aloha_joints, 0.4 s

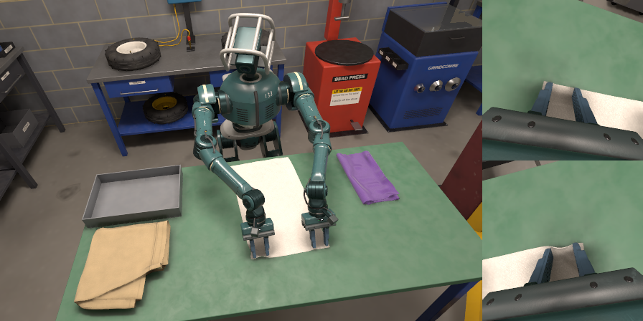R joints 92 9 -106 40 -92 58 37, 722 -124 840, 46 1 -89, -2 -100 -1, 36. L joints 88 1 -95 27 -99 61 29, 732 96 840, 46 0 -89, -2 -100 0, 36. Torso joints 286. Base. Camera 1261 -254 1823, -72 11 -69, 19 98 -5
[1.531, 0.009, -1.662, 0.471, -1.735, 1.072, 0.510, 0.33, 1.602, 0.154, -1.850, 0.704, -1.611, 1.010, 0.645, 0.33, 0.286, 0.000, 0.000, 0.000]

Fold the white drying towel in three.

[1.524, -0.012, -1.656, 0.424, -1.728, 1.069, 0.481, 0.33, 1.593, 0.146, -1.848, 0.683, -1.609, 1.005, 0.633, 0.33, 0.286, 0.000, 0.000, 0.000]
